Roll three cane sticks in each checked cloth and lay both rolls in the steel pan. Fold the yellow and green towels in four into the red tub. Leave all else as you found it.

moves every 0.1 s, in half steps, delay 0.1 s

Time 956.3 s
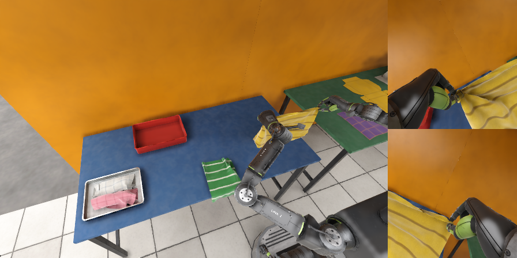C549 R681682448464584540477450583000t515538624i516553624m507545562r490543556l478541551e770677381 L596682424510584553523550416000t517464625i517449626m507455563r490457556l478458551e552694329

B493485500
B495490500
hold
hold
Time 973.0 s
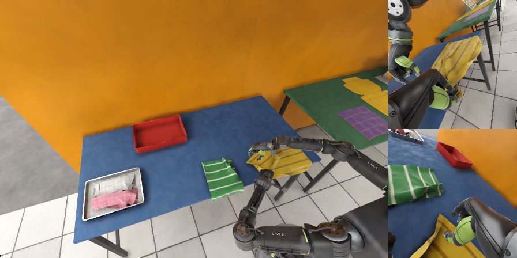C549 R598764420487598485419498558024t515520624i515574625m506543574r490540566l479539559e697709391 L612774382520598507457515411000t517464625i517449626m507455563r490457556l478458551e552721295

R494518500503510499500e483516489
R496520499501508498500e485518488
R501522498500506500500
R501520498
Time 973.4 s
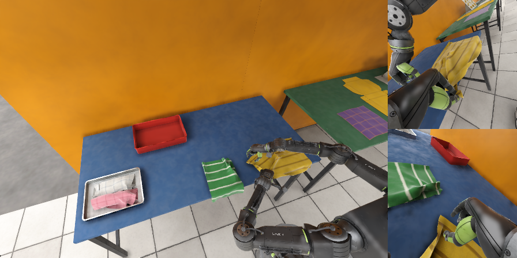C549 R596769421487598487423498564024t515520624i515574625m506543574r490540566l479539559e693712389 L612774382520598507457515411000t517464625i517449626m507455563r490457556l478458551e552721295

R503518499500500500500
R501514496
R503510499
R503508499
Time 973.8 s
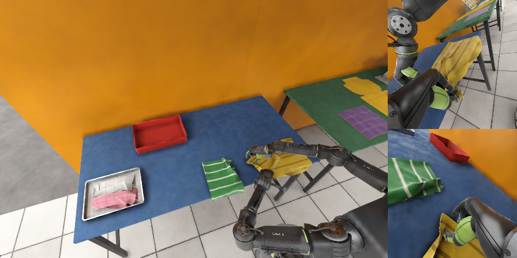C549 R595773421486598487424498565024t515520624i515574625m506543574r490540566l479539559e693715388 L612774382520598507457515411000t517464625i517449626m507455563r490457556l478458551e552721295

hold
hold
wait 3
R504496500
hold
